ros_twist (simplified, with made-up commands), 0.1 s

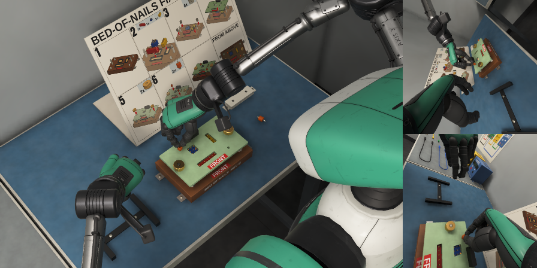R 486 -31 88, 3 2 -100, 67 74 4, 0, tips 15 39 124, 17 52 125, 6 44 72, -10 40 64, -21 39 58. L 462 164 140, 44 1 -90, -17 98 -7, 46, tips 15 -17 124, 24 -78 126, 6 -78 126, -10 -40 66, -22 -39 60. Camera -102 498 1156, 42 -43 -80, -73 -68 -1

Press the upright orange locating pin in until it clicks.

right_twist: {linear: {x: 0.001, y: -0.006, z: -0.001}, angular: {x: 0.00, y: 0.00, z: 0.00}}
right_gripper: {position: 0.000}
right_thumb: {thumb_x: 0.000, thumb_y: 0.000, thumb_z: 0.000}
right_index: {index_x: 0.000, index_y: 0.000, index_z: 0.000}
right_middle: {middle_x: 0.000, middle_y: 0.001, middle_z: -0.015}
right_ring: {ring_x: 0.000, ring_y: 0.000, ring_z: -0.016}
right_little: {little_x: 0.000, little_y: 0.000, little_z: 0.000}
left_twist: {linear: {x: 0.000, y: 0.000, z: 0.000}, angular: {x: 0.00, y: 0.00, z: 0.00}}
left_gripper: {position: 0.046}
left_thumb: {thumb_x: 0.000, thumb_y: 0.000, thumb_z: 0.000}
left_index: {index_x: 0.000, index_y: 0.000, index_z: 0.000}
left_middle: {middle_x: 0.000, middle_y: 0.000, middle_z: 0.000}
left_ring: {ring_x: 0.000, ring_y: 0.000, ring_z: 0.000}
left_little: {little_x: 0.000, little_y: 0.000, little_z: 0.000}
